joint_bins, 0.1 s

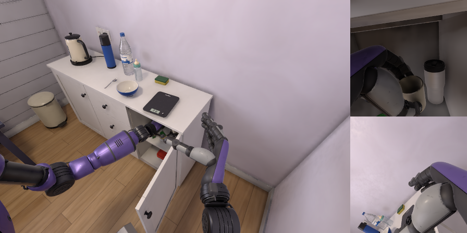R joints 20 12 -33 118 32 -33 81, 692 113 598, 7 100 0, 100 -7 0, 168, tips 26 -19 216, 37 182 218, 7 183 219, -22 184 213, -49 181 180. L joints 17 12 -4 77 -10 -23 58, 945 439 134, 58 -26 -78, -75 -55 -37, 73, tips 26 -32 218, 41 -134 219, 11 -130 219, -18 -74 98, -39 -73 89. Torso joints 416. Camera 334 -175 1121, 49 51 -70, 73 -69 2

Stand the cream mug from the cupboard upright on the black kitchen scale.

128 128 128 128 128 128 128 255 128 128 128 128 128 128 128 128 128 128 128 128 128 128 128 128 128 128 128 128 128 128 89 128 128 128 128 128 128 128 128 128 128 128 128 128 128 128 128
